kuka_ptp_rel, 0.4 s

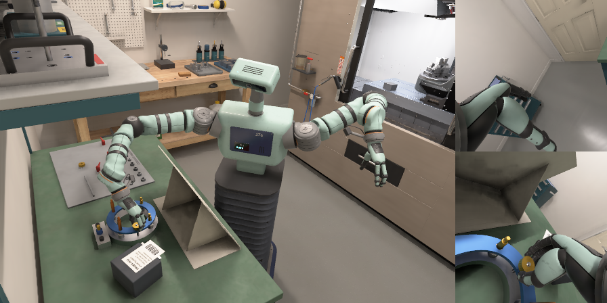R joints 75 76 -73 79 144 -65 -40, 563 -322 78, 0 0 -100, 44 90 0, 26, tips 12 20 104, 20 59 106, 6 59 106. L joints 77 140 -51 129 126 -79 67, 330 449 304, 0 0 -100, -91 -42 0, 81, tips 13 10 103, 18 -89 104, 3 -90 105. Torso joints 229. Base. Camera 1303 157 882, -85 -18 -50, -24 97 5

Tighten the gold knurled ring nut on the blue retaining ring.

R: PTP_REL {A1 3.38, A2 5.19, A3 -6.65, A4 11.27, A5 -18.41, A6 17.15, A7 25.36}
R: GRIP(8.6)
R: SET_thumb({thumb_x 2.0, thumb_y 14.9, thumb_z -3.8})
R: SET_index({index_x -0.1, index_y -10.9, index_z -1.8})
R: SET_middle({middle_x -1.0, middle_y -11.8, middle_z -2.6})
L: PTP_REL {A1 0.04, A2 0.04, A3 -0.06, A4 0.00, A5 0.00, A6 0.03, A7 -0.06}
